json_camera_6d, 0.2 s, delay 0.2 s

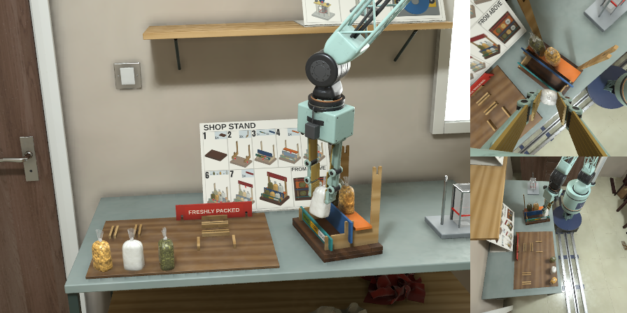R 229 89 1527, 2 90 44, 69 30 -66, 41. Base. Camera 743, -3 -95 -31
{"arm": {"position": [0.229, 0.089, 1.527], "rotation": [0.725, -0.316, 0.612, 0.688, 0.302, -0.660], "gripper": 0.041}, "base": [0.000, 0.000, 0.000]}

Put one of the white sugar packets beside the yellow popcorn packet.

{"arm": {"position": [0.284, 0.068, 1.536], "rotation": [0.883, -0.294, 0.365, 0.448, 0.300, -0.843], "gripper": 0.041}, "base": [0.000, 0.000, 0.000]}
